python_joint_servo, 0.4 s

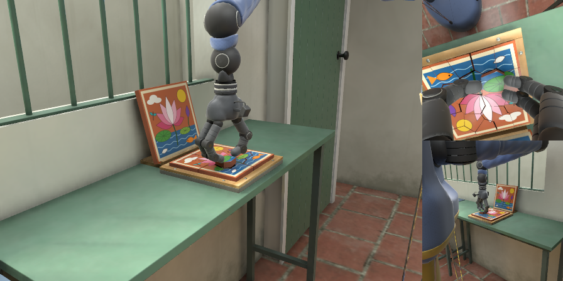R joints 97 48 -114 119 -71 -5 129, 639 -253 850, 1 2 -100, 86 52 2, 38, tips 0 -31 159, 15 30 160, -15 29 160. Torso joints 706. Base. Camera 753 712 1189, -7 -96 -28, -100 8 -2
arm.servo_j([1.701, 0.832, -1.987, 2.078, -1.231, -0.083, 2.243])
arm.gripper.move(0.038)
arm.move_thumb(0.000, -0.031, 0.159)
arm.move_index(0.015, 0.030, 0.160)
arm.move_middle(-0.015, 0.029, 0.160)
torso.move(0.706)
base.move(0.000, 0.000, 0.000)

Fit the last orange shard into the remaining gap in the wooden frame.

arm.servo_j([1.695, 0.848, -1.982, 2.085, -1.212, -0.095, 2.232])
arm.gripper.move(0.023)
arm.move_thumb(0.000, -0.023, 0.156)
arm.move_index(0.015, 0.022, 0.157)
arm.move_middle(-0.015, 0.023, 0.158)
